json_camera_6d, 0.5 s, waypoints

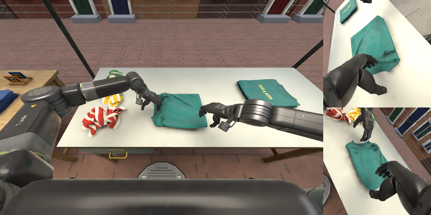R 228 63 545, 0 58 81, -50 -70 50, 55, tips 15 12 124, 21 82 125, 4 82 125, -13 82 122, -27 84 109. L -68 8 666, -24 60 77, -96 0 -29, 80, tips 15 1 124, 21 -94 126, 4 -94 125, -13 -95 122, -28 -96 107. Base. Head 0 54. Camera 1433, 0 -58 -81
{"right": {"position": [0.228, 0.063, 0.545], "rotation": [-0.865, 0.407, -0.293, -0.502, -0.703, 0.504], "gripper": 0.055, "thumb": [0.015, 0.012, 0.124], "index": [0.021, 0.082, 0.125], "middle": [0.004, 0.082, 0.125], "ring": [-0.013, 0.082, 0.122], "little": [-0.027, 0.084, 0.109]}, "left": {"position": [-0.068, 0.008, 0.666], "rotation": [0.173, 0.802, -0.572, -0.956, -0.004, -0.293], "gripper": 0.080, "thumb": [0.015, 0.001, 0.124], "index": [0.021, -0.094, 0.126], "middle": [0.004, -0.094, 0.125], "ring": [-0.013, -0.095, 0.122], "little": [-0.028, -0.096, 0.107]}, "base": [0.000, 0.000, 0.000], "head": [0.001, 0.942]}

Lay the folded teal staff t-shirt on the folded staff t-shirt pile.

{"right": {"position": [0.227, 0.063, 0.545], "rotation": [-0.865, 0.407, -0.293, -0.502, -0.703, 0.504], "gripper": 0.054, "thumb": [0.015, 0.013, 0.124], "index": [0.021, 0.082, 0.125], "middle": [0.004, 0.082, 0.125], "ring": [-0.013, 0.083, 0.122], "little": [-0.027, 0.084, 0.109]}, "left": {"position": [-0.072, -0.006, 0.655], "rotation": [0.173, 0.801, -0.574, -0.955, -0.004, -0.295], "gripper": 0.080, "thumb": [0.015, 0.000, 0.124], "index": [0.021, -0.095, 0.126], "middle": [0.004, -0.094, 0.125], "ring": [-0.013, -0.095, 0.122], "little": [-0.028, -0.095, 0.107]}, "base": [0.000, 0.000, 0.000], "head": [-0.001, 0.941]}
